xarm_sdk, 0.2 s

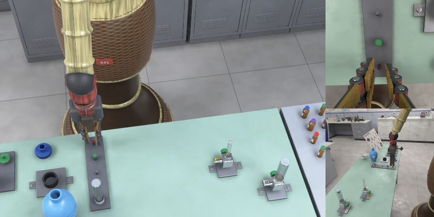R 538 -25 839, 0 1 -100, 14 -99 -1, 20. Camera 1432 159 2202, -59 2 -81, 3 100 0
arm.set_servo_cartesian([537.6, -25.2, 838.8, -179.7, -0.3, 7.8])
arm.set_gripper_position(129)

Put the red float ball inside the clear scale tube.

arm.set_servo_cartesian([537.7, -24.6, 839.6, -180.0, -0.4, 7.8])
